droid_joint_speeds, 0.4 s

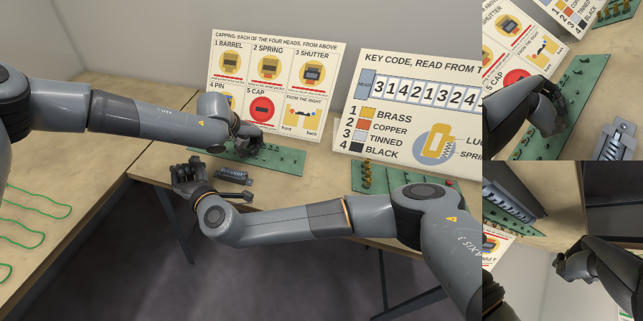R joints 64 25 -95 99 -37 -52 -42, 529 191 918, 81 37 46, 16 61 -78, 0, tips 38 63 102, 25 42 64, 6 40 65, -13 37 59. L joints 92 52 -106 100 70 -27 41, 630 34 835, 0 0 -100, -74 67 0, 0, tips 17 -38 108, 24 -50 109, 6 -44 71, -13 -40 63. Torso joints 567. Base. Head 6 46. Camera 130 8 1323, 69 7 -72, 10 -99 0

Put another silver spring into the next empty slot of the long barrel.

[0.00, 0.00, 0.00, 0.00, 0.00, 0.00, 0.00, 1.00, 0.000, 0.000, 0.000, 0.000, 0.000, 0.000, 0.000, 0.000, 0.000, 0.000, 0.000, 0.000, 0.12, 0.08, -0.03, 0.10, 0.10, -0.02, -0.03, 1.00, 0.000, 0.000, 0.000, 0.000, -0.003, 0.002, 0.000, 0.000, -0.005, 0.000, -0.003, -0.005, 0.000, 0.000, 0.000, 0.000, 0.00, 0.00]
